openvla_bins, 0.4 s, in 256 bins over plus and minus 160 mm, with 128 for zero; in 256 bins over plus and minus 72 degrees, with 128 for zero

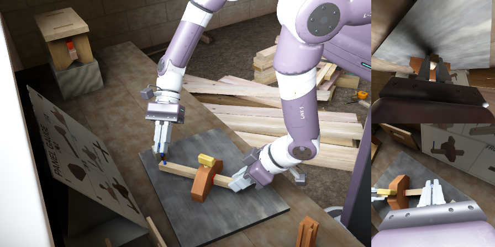R -66 67 916, -12 99 -10, -92 -7 39, 6. L 130 149 863, -51 50 69, -43 55 -72, 19. Base. Camera 676, -9 -81 -58

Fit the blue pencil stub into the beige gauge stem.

131 129 127 129 125 132 0 128 128 128 128 128 128 0 128 128 128
